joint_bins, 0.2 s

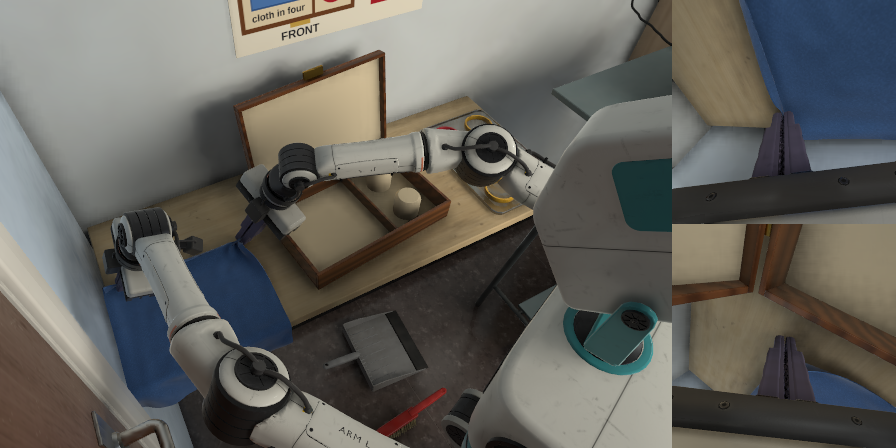R joints 105 -7 -114 44 -72 58 141, 673 77 847, 42 21 -88, -91 5 -42, 2. L joints 104 20 -118 41 -82 61 -93, 755 302 847, 47 14 -87, -82 44 -38, 3. Torso joints 198. Base. Camera 129 434 1652, 41 -48 -77, -75 -67 2

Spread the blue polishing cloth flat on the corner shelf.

129 122 117 124 117 125 133 7 123 124 132 121 127 115 126 9 128 128 128 128
